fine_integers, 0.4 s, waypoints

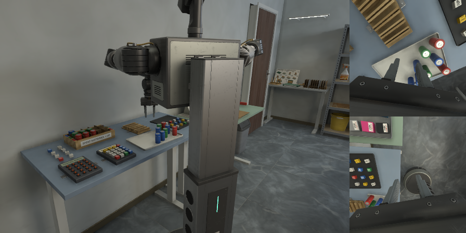R 403 -400 219, 0 0 -100, -78 -63 0, 42. L 508 46 135, 0 0 -100, -39 -92 0, 42. Base. Camera -767 511 545, 85 -43 -30, -45 -89 1
40272,-39984,21897,-28329,13471,25,4196,50809,4617,13503,30781,-6255,1,4203,0,0,0

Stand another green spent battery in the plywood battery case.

40275,-39994,21898,-28323,13468,28,4196,50233,-1435,9868,30787,-6254,12,4203,4,0,-5
